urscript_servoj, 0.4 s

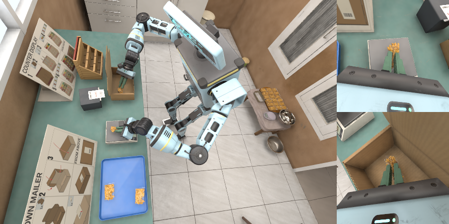R joints 103 59 -89 120 -123 41 26, 535 -167 44, 51 49 -71, 70 -72 1, 8. L joints 91 40 -64 99 -125 56 20, 644 139 62, 58 -41 -71, -57 -82 0, 8. Torso joints 379. Base. Camera 674 515 987, -34 -37 -87, -90 40 18
servoj([1.7948, 1.0296, -1.5517, 2.0903, -2.1396, 0.7234, 0.4624]) # right
rq_move(237) # right
servoj([1.5803, 0.7032, -1.1248, 1.7219, -2.1756, 0.9766, 0.3549]) # left
rq_move(237) # left
set_torso([0.379])
set_base([0.000, 0.000, 0.0000])

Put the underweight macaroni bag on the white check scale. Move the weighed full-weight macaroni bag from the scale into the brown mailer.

rq_move(151) # right
rq_move(144) # left
